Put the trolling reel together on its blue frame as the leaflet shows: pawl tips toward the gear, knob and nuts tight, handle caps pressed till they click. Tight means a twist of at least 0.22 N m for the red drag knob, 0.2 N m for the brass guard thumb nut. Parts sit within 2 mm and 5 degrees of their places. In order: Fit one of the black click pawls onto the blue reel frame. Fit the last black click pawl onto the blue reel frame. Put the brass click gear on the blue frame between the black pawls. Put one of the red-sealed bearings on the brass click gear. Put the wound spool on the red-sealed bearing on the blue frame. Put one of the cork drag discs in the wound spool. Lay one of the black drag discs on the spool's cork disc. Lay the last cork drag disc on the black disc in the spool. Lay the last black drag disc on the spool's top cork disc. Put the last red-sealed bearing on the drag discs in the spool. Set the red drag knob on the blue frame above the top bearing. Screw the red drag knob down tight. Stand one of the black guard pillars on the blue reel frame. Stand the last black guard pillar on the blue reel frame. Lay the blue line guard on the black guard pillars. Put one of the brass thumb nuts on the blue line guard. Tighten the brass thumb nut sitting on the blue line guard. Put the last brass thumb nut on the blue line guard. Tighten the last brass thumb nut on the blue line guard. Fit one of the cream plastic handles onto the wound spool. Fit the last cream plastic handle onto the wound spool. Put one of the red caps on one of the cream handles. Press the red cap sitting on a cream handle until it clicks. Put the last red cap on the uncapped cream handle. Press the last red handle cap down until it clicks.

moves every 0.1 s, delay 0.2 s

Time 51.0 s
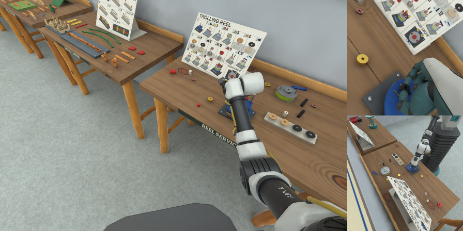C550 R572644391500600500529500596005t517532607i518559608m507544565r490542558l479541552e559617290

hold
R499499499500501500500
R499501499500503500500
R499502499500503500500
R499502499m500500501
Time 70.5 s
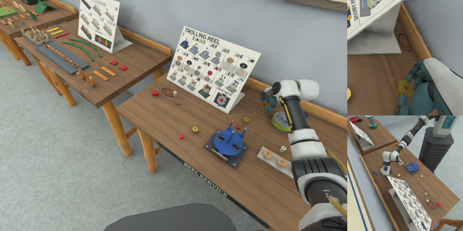C550 R606644384501600500488500599018t517524606i517569608m507545565r490542557l478541552e591605283

R477477479499480501500
R478478480500481501500
R479480480500481500500
R479481480500480500500
R479482481499480501500
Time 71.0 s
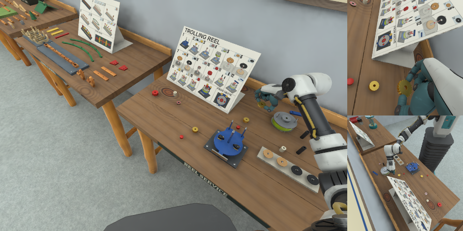C550 R596634375500600500458500591018t517524606i517569608m507545565r490542557l478541552e600601276

R479483481500481501500
R479484481500481501500
R479485480500480501500
R478485480499480500500
R478487480499481500500
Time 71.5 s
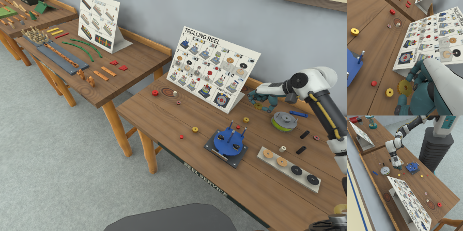C550 R586627365500600500430500572018t517524606i517569608m507545565r490542557l478541552e607594272

R477487480500481501500t499503499
R477488479500481501500
R476489477500481500500
R474490476500481500500
R473491475499481500500
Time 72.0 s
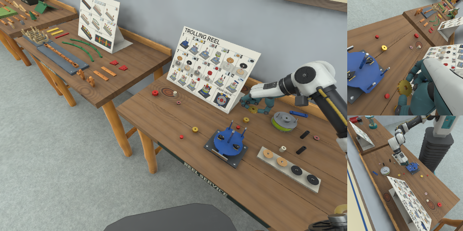C550 R575621355500600500410500544018t517524607i517569608m507545565r490542557l478541552e611589270

R471493474499481500500
R469496472500481500500
R471502474500483500500
R475508478499486501500
R483514485499491501500
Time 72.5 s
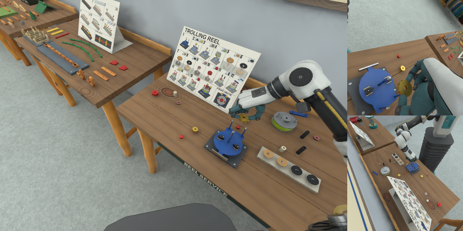C550 R561618342501600501401501511018t517524607i517569608m507545565r490542557l478541552e611590270

R491517492499495500500
R497513497500498500500
R499506499500499500500
R499500500
hold
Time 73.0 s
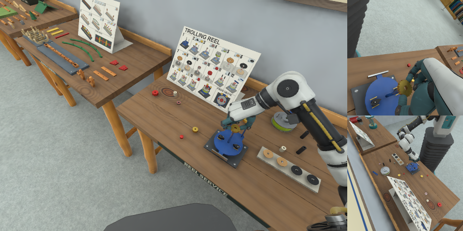C550 R555625336500600500400500499018t517524607i517569608m507545565r490542557l478541552e606598269

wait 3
R499499500
hold
R498499500
hold
hold
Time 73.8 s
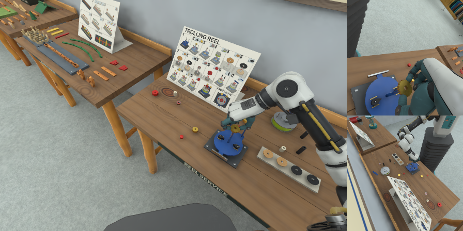C550 R555626337500600500400500499018t517524607i517569608m507545565r490542557l478541552e606598269

hold
R500500500
R501502500498499500500
R500503499498499501500
R499502500
R500501500
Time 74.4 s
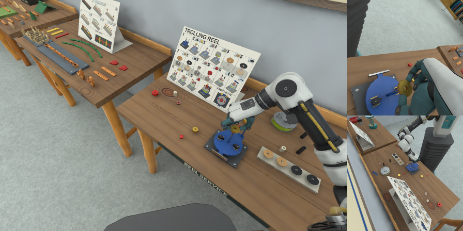C550 R555627337499600498400499498018t517524607i517569608m507545565r490542557l478541552e604600269

R499501499
R499501499
R499502499
R499503500
R499504500
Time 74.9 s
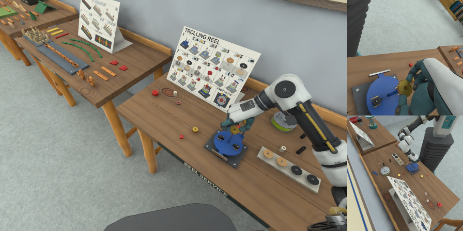C550 R555628337499600498400499498018t517524607i517569608m507545565r490542557l478541552e604600269

R499503499
R499502499
R499501499
R499502499
hold
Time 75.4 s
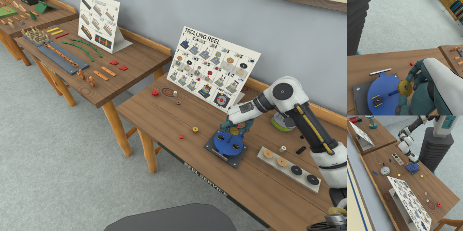C550 R555630337499600498400499498018t516524607i517569607m507545565r490542557l478541552e603602269

R499498500
R499498500
hold
hold
hold
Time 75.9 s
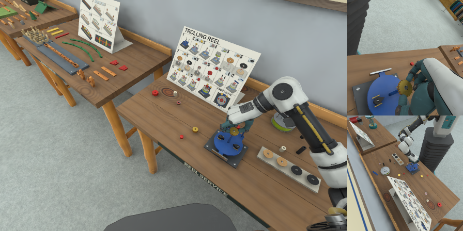C550 R555630337499600498400499498018t516524606i517569607m507545565r490542557l478541552e603602269

hold
hold
R499500499
R499501499
R499502499500500499500
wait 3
R499500499
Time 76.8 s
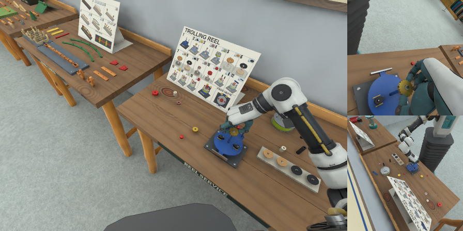C550 R555631337500600498400500498018t516524606i517569607m507545565r490542557l478541552e603602268

R499507499
R499516500
R499525500
R499530499
R499526499
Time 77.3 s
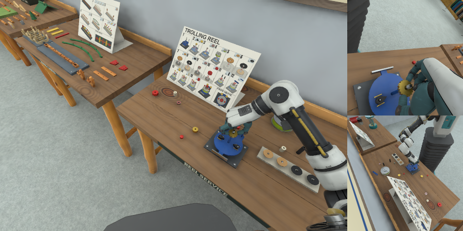C550 R555636337500600498400500498018t516524606i517569607m507545565r490542557l478541552e600606267

R499518499500500500500
R499508499
hold
hold
Rt501502500i501496499
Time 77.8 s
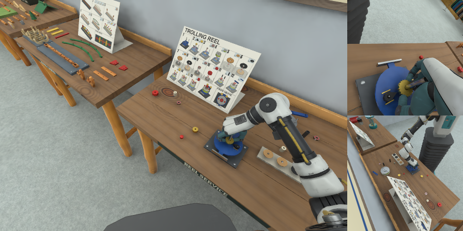C550 R555647337499600498400499498018t516524606i517569607m507545565r490542557l478541552e596611265

R499496499t500501500i500499500
R499494499t500499500i500501500
R499490500t499497500i499503500
R499479500t499494501i499505500
R500468499t499495500i499505500m500500502r500499504l500500502
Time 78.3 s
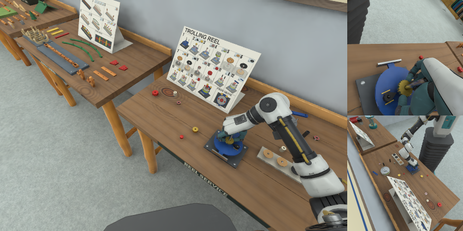C550 R555646337500600498400500498019t516524607i517570608m507545565r490542557l478541552e596611265

R499459500t500497499m500499507l500500503
R499456502500501500500m500498505l501498505
R500463509500502500500m500500506r500500502l500499503
R503474519500504500500m500500504r500500502
R505488533500506500500r500500502l500500502
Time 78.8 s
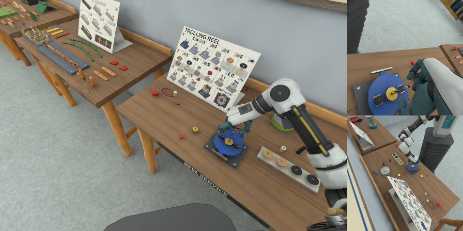C550 R555630337500600498400500499027t516518606i516576608m507544570r490541561l478541555e603602269

R507499544501508500500r500500502
R507505551501509500500r500500502
R508507553501509499500r500500502
R508508550501508499500l501499501
R507509544501507498500r500499501
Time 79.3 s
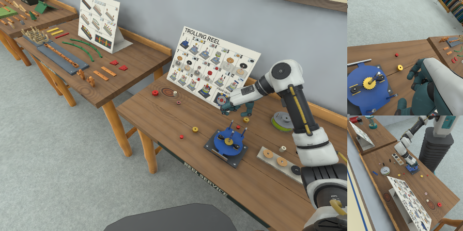C550 R559625358499600499401499512027t516518606i516576608m507544574r490541565l478540558e586605287

R505510532501505498500
R502510519
R501507508502501499500
hold
hold
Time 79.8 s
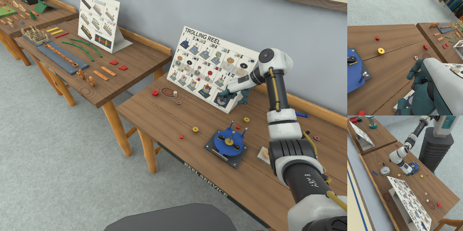C550 R562631375500600499402500520027t516518606i516576608m507544574r490540566l479539559e575602298

hold
hold
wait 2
R499498498
hold
hold
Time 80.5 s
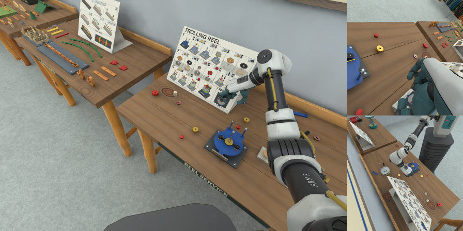C550 R562631375500600500402500520027t516518606i516576608m507544574r490540566l479539559e575603298

hold
B500500504
B500500516
B500499533
R499498499 B500499549
B500499560
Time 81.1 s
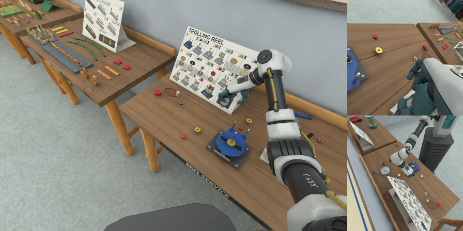C550 R562631375500600500402500521027t516518606i516576608m507544574r490540566l479539559e575603298

B500499566
B500499566
B499499560
B499499550
B500499536
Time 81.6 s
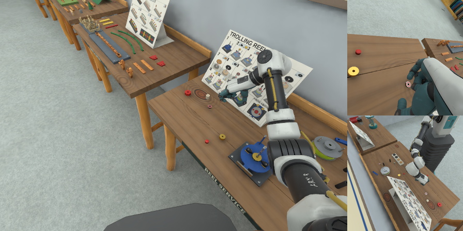C550 R562631375500600500402500520027t516518606i516576608m507544574r490540566l479539559e576603297

B500500519
hold
hold
hold
hold
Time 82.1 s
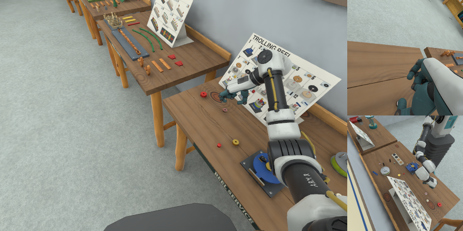C550 R562631375500600500402500520027t516518606i516576608m507544574r490540566l479539559e576603298

hold
hold
R500499504500501500500t500501500i500497500
R501503510500504500500t501504500i501495500
R502516518500508500500t501504500i501495500
R503529524500511500500t501504500
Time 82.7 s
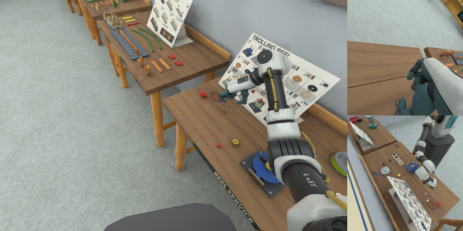C550 R562631377500600500402500522025t516518606i516574608m507544574r490540566l479539559e574602299

R503538526500512500500
R503538524501512500500
R502532516501509499500t500499500i500498499
R501522506t500501499i500496498m500500497r500501498l500501498
R499511500t500499500i500499500m499500500r500501500l500501500
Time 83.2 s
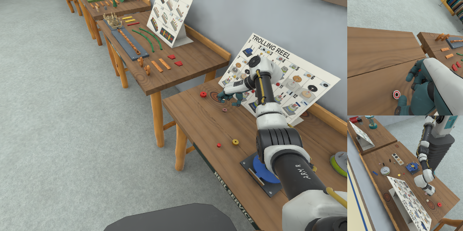C550 R564646387499600499407500538019t517523606i517570608m507544574r490540566l479539559e568598305

Rt500501501i500502501r500500501l500500501
Rt500501501m500500502
Rt500501500
hold
R500502499
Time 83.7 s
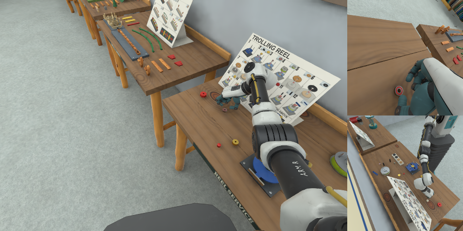C550 R564653389500600500409500541018t517524607i517570608m506544574r490540566l479539560e566597307

R500510499501501500500
R500514499
R499513498
R499508499500500500500
R499505498
R499502499
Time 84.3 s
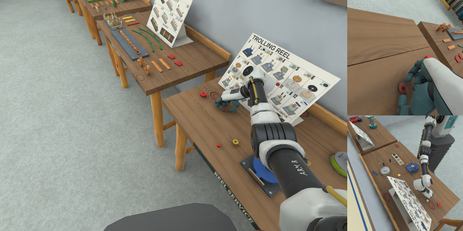C550 R564659390500600500409500542018t517524606i517570608m506544574r490540566l479539560e564596308

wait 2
Ri499501501
hold
Rt501505500i500496501
hold
Ri501495500
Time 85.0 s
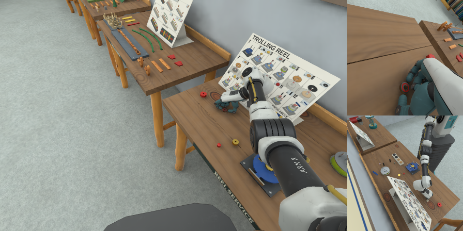C550 R565660390500600500409500542018t517524606i517569607m506544574r490540566l479539560e564594309

Rt500502500i500495500
Ri500495500
Rt500502500i500496501
Rt500499500i500499500m500500499r500500499
R499499497t500502499i500498499m500500497r500500497l500500497
